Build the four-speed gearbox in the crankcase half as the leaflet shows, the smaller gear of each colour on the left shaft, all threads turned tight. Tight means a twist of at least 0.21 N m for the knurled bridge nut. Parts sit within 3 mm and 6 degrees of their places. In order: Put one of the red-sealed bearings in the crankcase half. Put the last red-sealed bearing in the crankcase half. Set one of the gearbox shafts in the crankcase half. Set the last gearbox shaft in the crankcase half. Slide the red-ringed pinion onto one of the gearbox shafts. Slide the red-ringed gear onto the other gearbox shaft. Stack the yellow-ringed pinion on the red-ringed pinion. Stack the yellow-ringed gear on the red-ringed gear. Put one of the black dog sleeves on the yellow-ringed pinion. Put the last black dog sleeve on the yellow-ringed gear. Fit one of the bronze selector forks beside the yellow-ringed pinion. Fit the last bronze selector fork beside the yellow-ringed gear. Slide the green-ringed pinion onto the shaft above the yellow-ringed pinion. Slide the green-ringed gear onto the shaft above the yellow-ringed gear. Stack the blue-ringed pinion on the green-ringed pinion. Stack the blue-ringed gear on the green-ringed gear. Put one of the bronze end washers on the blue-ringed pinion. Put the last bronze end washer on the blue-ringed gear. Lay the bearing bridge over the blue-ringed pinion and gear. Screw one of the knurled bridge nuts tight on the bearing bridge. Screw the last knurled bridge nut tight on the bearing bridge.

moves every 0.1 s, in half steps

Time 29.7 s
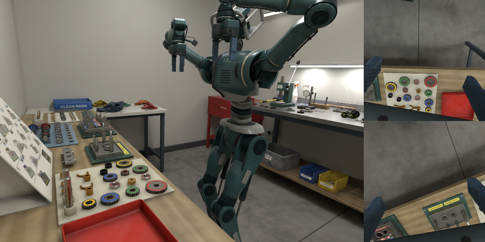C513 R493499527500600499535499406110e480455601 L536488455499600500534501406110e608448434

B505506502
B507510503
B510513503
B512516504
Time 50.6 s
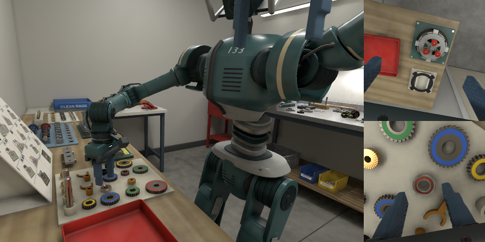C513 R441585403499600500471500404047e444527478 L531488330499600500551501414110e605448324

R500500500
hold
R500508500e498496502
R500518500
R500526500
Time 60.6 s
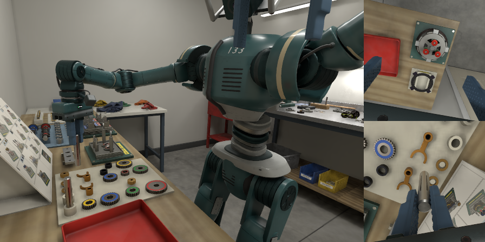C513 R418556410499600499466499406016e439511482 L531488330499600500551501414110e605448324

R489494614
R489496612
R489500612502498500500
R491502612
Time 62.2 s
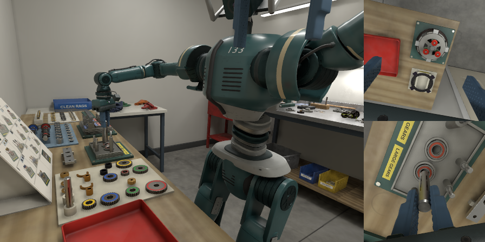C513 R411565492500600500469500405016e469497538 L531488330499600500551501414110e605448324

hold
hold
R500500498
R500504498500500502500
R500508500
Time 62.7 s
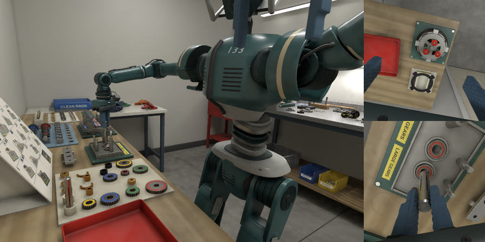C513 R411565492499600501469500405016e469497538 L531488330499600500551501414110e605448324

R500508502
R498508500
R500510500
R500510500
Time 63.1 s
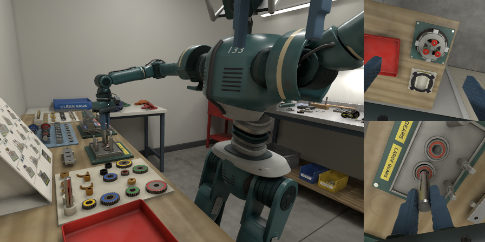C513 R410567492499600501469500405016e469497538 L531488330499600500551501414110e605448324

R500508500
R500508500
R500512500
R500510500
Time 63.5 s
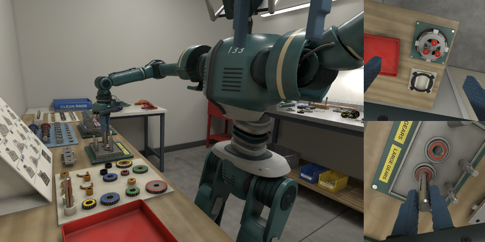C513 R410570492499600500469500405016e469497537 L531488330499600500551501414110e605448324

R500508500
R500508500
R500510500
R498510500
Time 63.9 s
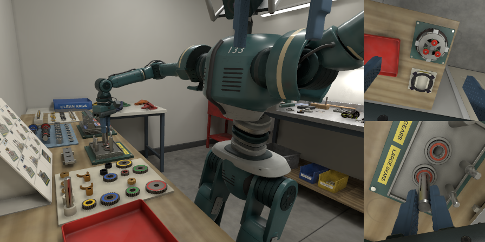C513 R410572492499600500469500405016e468498537 L531488330499600500551501414110e605448324

R498508500
R500504500
hold
hold
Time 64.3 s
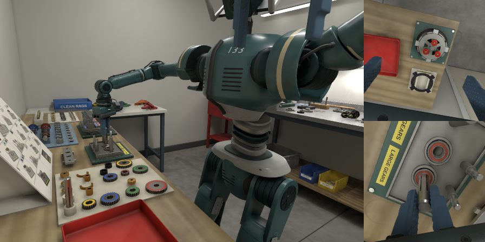C513 R410573492499600501469500405016e468498537 L531488330499600500551501414110e605448324

R500500500500500500510
R500500500500500500507
hold
hold
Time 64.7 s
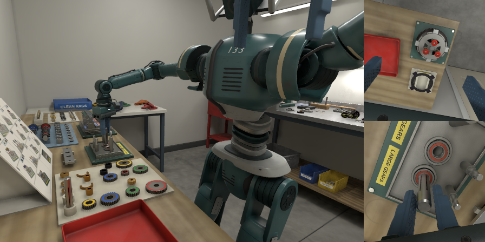C513 R410573492499600501469500405023e468498537 L531488330499600500551501414110e605448324

hold
hold
hold
R500486500
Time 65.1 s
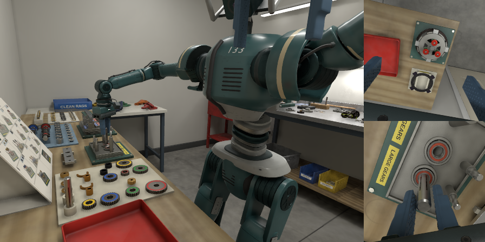C513 R410573492499600501469500405023e468498537 L531488330499600500551501414110e605448324

R500468500
R500446500
R502432494
R506438472
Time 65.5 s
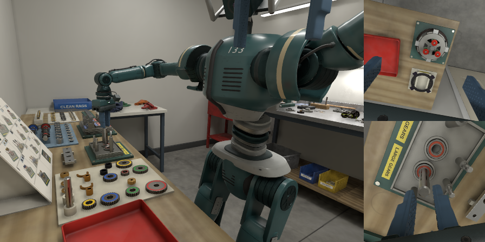C513 R410563492499600500468500405023e469496538 L531488330499600500551501414110e605448324

R508452446500500500505
R511468418
R515478400e452524458
R517490390e446528446
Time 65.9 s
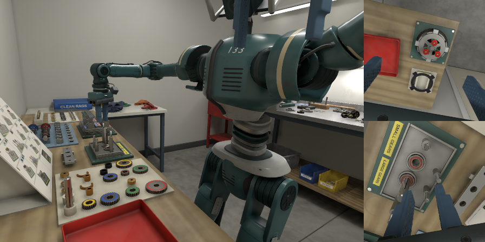C513 R413555476499600500468500405028e463500533 L531488330499600500551501414110e605448324

R517496388e443526438
R517500388
R517502388
R515506388
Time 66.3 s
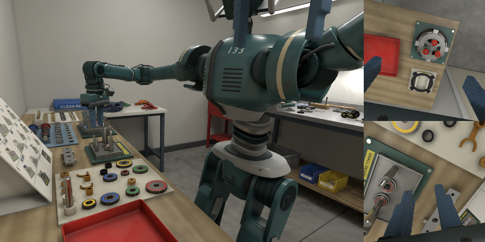C513 R416555451499600500468500405028e451506518 L531488330499600500551501414110e605448324

R515508388500502498500
R517510388
R517510388
R517510388
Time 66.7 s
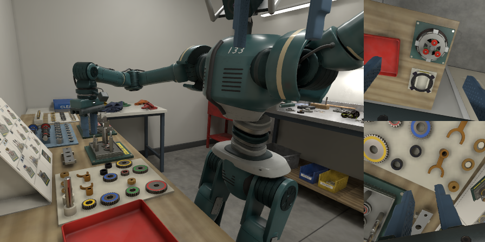C513 R420557427500600500467501406028e442511498 L531488330499600500551501414110e605448324

R515512388e479508400
R515512388
R515512390
R517514390
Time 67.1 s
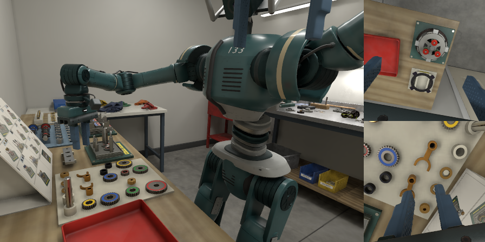C513 R423559403501600500467501406028e439513476 L531488330499600500551501414110e605448324

R517516388498502502500
R515514392
R513512402
R509510426
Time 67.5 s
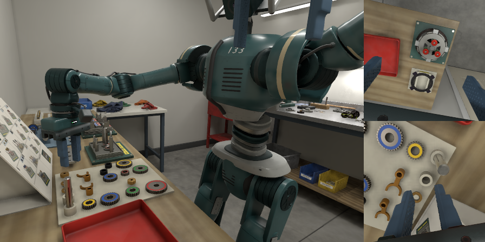C513 R427562380500600500466500406028e442514454 L531488330499600500551501414110e605448324

R508508454
R502502480
R500500494
hold
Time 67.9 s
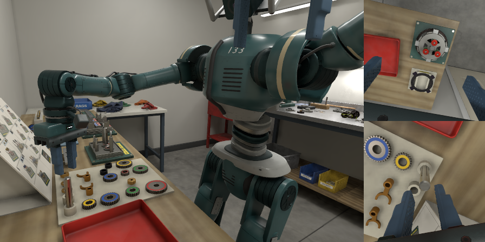C513 R428563374500600500466500406028e444514447 L531488330499600500551501414110e605448324

hold
R500508500
R500520498
R500536498e502506498
R500544500e504514500
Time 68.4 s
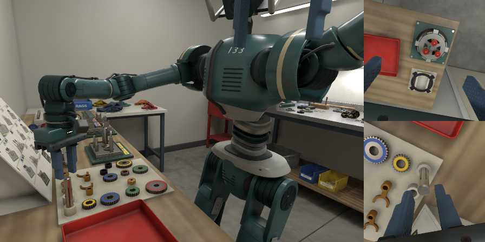C513 R428567374500600500466500406028e445515447 L531488330499600500551501414110e605448324

R500540500e506518500
R500532500e504512500
R500522500e502508500
R500514500500500500472
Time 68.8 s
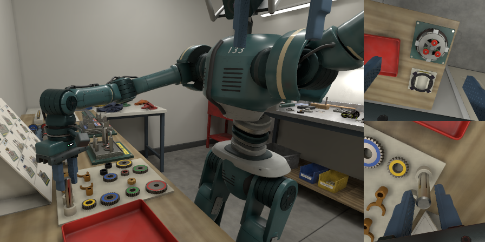C513 R428575374500600500466500406028e445518447 L531488330499600500551501414110e605448324

R500506500
R500502500
hold
hold
hold
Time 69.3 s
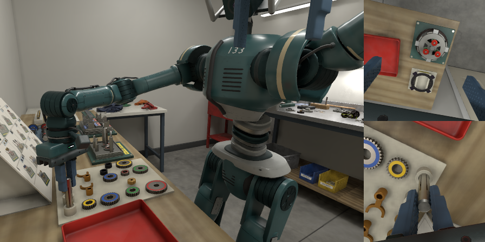C513 R428575374500600500466500406016e446518447 L531488330499600500551501414110e605448324

hold
R500486500
R500468500
R498444502
R498434512
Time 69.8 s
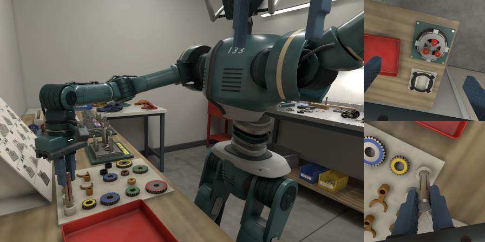C513 R428569374500600500466500406016e445516448 L531488330499600500551501414110e605448324

R494438536
R489452564
R481468590
R477480604e481496600
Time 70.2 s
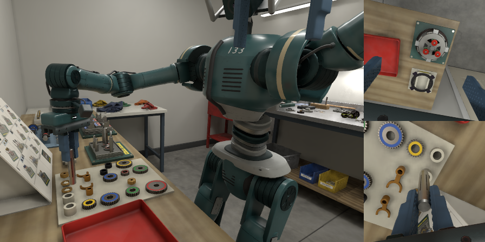C513 R425559386500600499466499406016e440513460 L531488330499600500551501414110e605448324

R477492610502500500500e487494604
R477496612
R477502612
R477502612
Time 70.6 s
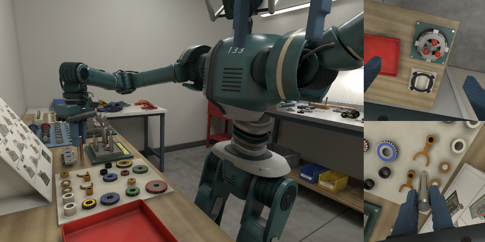C513 R420558410499600500466499406016e439513483 L531488330499600500551501414110e605448324

R481506612500498498500
R481506610
R483508610
R485510612
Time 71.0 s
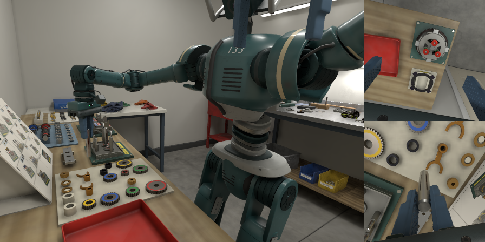C513 R416559434500600499467499405016e444511504 L531488330499600500551501414110e605448324

R489512612e541474592
R491512612
R495512612502498500500
R501512610
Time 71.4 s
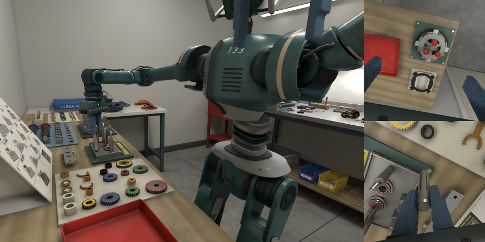C513 R414562458499600500468500405016e454506522 L531488330499600500551501414110e605448324

R507512606
R513512598
R515510572500500500500
R512506544
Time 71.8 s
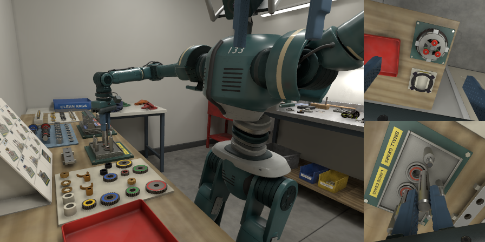C513 R416564479499600500468500405016e465499535 L531488330499600500551501414110e605448324

R508502520
hold
hold
hold
R500500500
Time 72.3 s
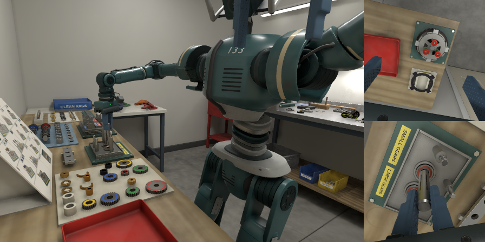C513 R417565481499600501469500405016e467498536 L531488330499600500551501414110e605448324

R500504500
R500508500
R498510500
R498512500500500502500
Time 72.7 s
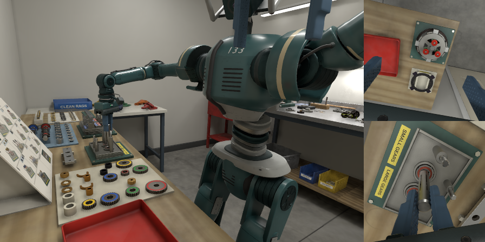C513 R417567481499600501469500405016e467498536 L531488330499600500551501414110e605448324

R500512500
R502510500
R500510500
R500510500
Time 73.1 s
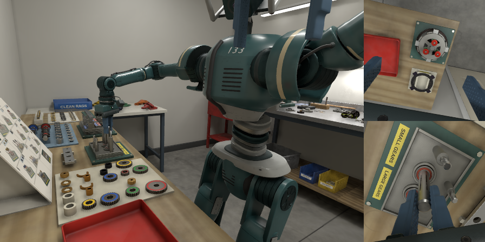C513 R417569481498600501469500405016e467499536 L531488330499600500551501414110e605448324

R500510500
R500510500
R500510500
R500510500
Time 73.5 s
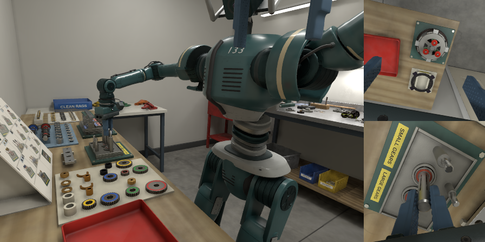C513 R417572481498600501469500405016e467499536 L531488330499600500551501414110e605448324

R500510500
R502506500
hold
hold
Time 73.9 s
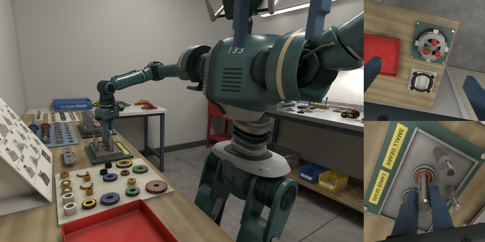C513 R417573481498600501469500405016e467500536 L531488330499600500551501414110e605448324

R500498500500500498500
hold
R500500500500500500510
R502500500500500500507
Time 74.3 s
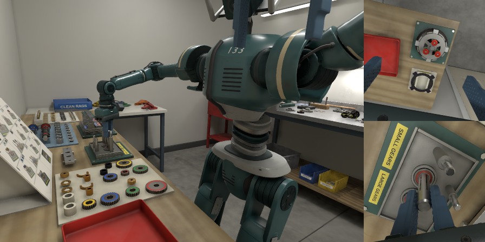C513 R417573481498600500469500405022e466500536 L531488330499600500551501414110e605448324

hold
R500500500
hold
hold
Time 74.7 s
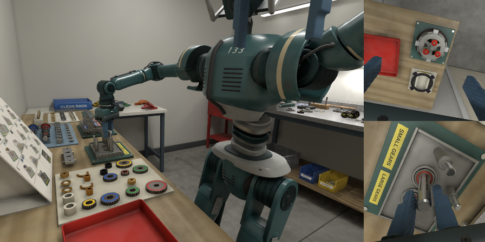C513 R417573481499600501469500405023e466500536 L531488330499600500551501414110e605448324

hold
hold
hold
hold
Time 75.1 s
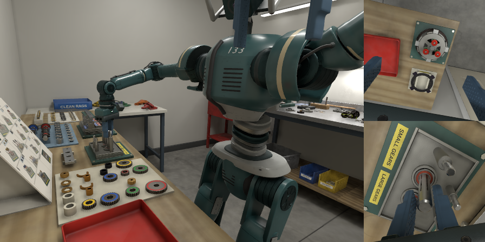C513 R417573481499600501469500405023e466500536 L531488330499600500551501414110e605448324

R500486500
R500468500
R500444500
R502430496
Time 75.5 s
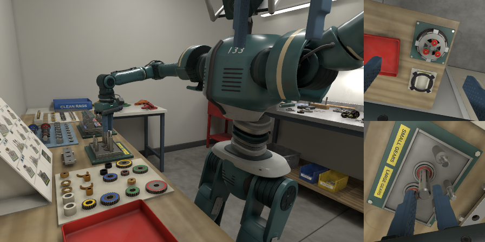C513 R417565481498600500468500405023e467498536 L531488330499600500551501414110e605448324

R512440482500498500500
R522462466500496500517
R538490442500496500500
R549512424500494500500
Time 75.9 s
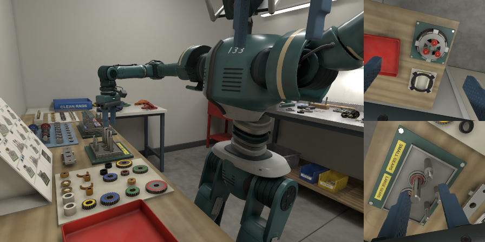C513 R423558472498600500471500404040e466498535 L531488330499600500551501414110e605448324

R555532414500494498500
R555542414500494498500
R555548416500494498500e460538452
R553552416500492500500e460540446
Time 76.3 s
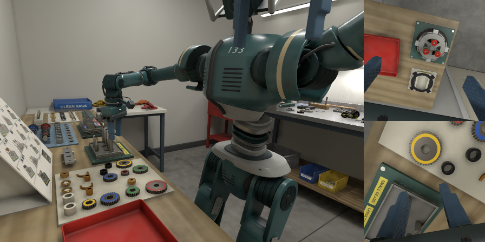C513 R435567453499600500475500403040e458506527 L531488330499600500551501414110e605448324

R551554418500492500500e462544440
R551556420498494500500
R549556424498494500500
R545554432500494500500
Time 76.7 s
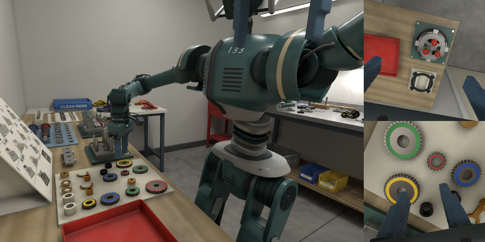C513 R445579436499600500480500402040e450517513 L531488330499600500551501414110e605448324

R532544450500496500500
R518530470
R508514488
hold
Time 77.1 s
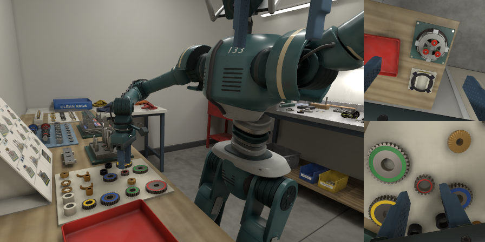C513 R449585430499600500481500402040e449523505 L531488330499600500551501414110e605448324

R500500500
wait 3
R500510500
R500522500
R500532500
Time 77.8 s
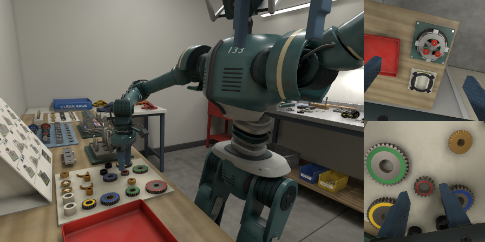C513 R449587430499600500481500402040e449524505 L531488330499600500551501414110e605448324

R500532500
R500526498
R500516500500500500460
R500508500
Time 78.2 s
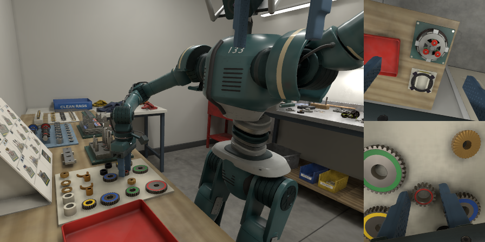C513 R449593430499600500482500402035e450526505 L531488330499600500551501414110e605448324

hold
hold
R500486502
R498468504
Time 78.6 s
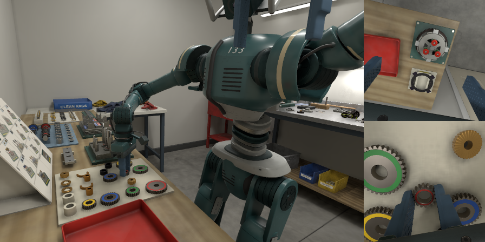C513 R449592430499600500481500402028e450526505 L531488330499600500551501414110e605448324

R490440514500502500500
R482418526
R470414546
R461422562500502500500
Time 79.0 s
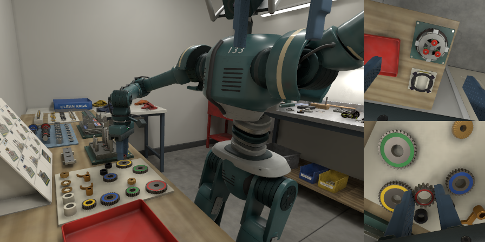C513 R445577436499600500481500402028e450518511 L531488330499600500551501414110e605448324

R453434574
R449444582500502498500
R445454586
R445462588502502500500
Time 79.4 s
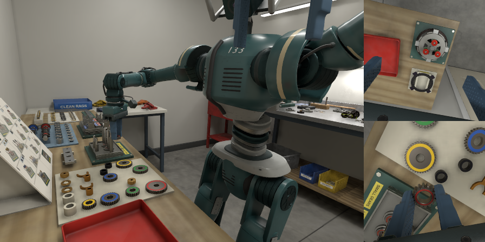C513 R435564453500600499479499402028e457507526 L531488330499600500551501414110e605448324

R443472590502504500500
R441480592
R443490588500502500500
R449500580
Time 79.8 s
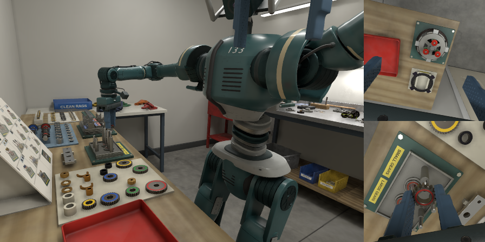C513 R422559473500600500477500403028e465499535 L531488330499600500551501414110e605448324

R464510554
R480516530
R492512512
hold
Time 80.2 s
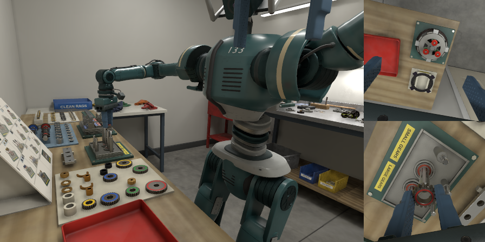C513 R417562481500600500477500403028e467498537 L531488330499600500551501414110e605448324

hold
hold
R500510498
R500520498
R500524500
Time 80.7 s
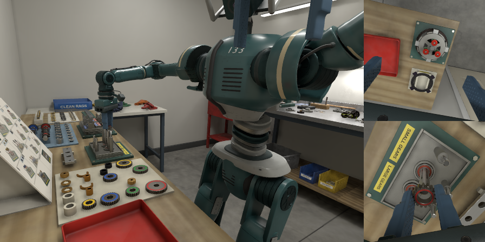C513 R417564481500600500477500403028e467498536 L531488330499600500551501414110e605448324

R500526500500500502500
R500536500
R500548500
R500556500
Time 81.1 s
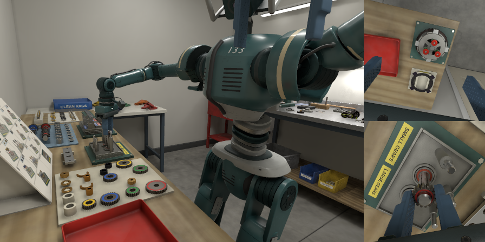C513 R417571481499600500477500403028e467500536 L531488330499600500551501414110e605448324

R500558500
R500554500
R500546500
R500532500
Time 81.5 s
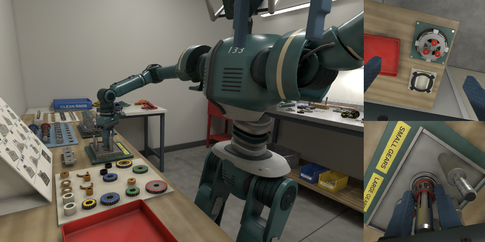C513 R417583481499600500477500403028e465503534 L531488330499600500551501414110e605448324

R500518500
R500508500
hold
hold
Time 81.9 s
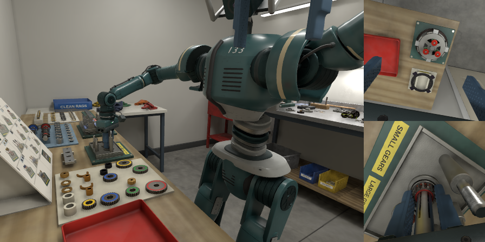C513 R417586481499600500477500403028e465504534 L531488330499600500551501414110e605448324

R500500500500502500510
R500500500500502500507
hold
hold
